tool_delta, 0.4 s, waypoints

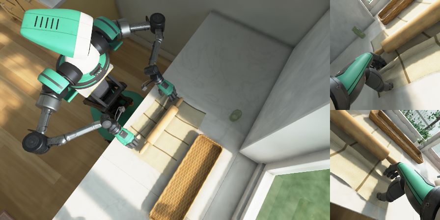R -221 1152 267, 1 100 0, 83 -1 -56, 61, tips 14 8 124, 21 84 126, 4 84 125, -12 84 122, -26 84 111. L -16 1152 531, 1 100 -2, -84 2 55, 60, tips 15 -8 124, 21 -83 125, 4 -84 125, -13 -84 121, -27 -86 110. Base. Camera 2082, -2 93 36, 100 2 0

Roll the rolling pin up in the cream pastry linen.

R500506505500500500486t500507500i500492500m500492500r500492500l499503498 L500494504500500500486t500493500i500508500m500508500r500508500l500507499 B500500500
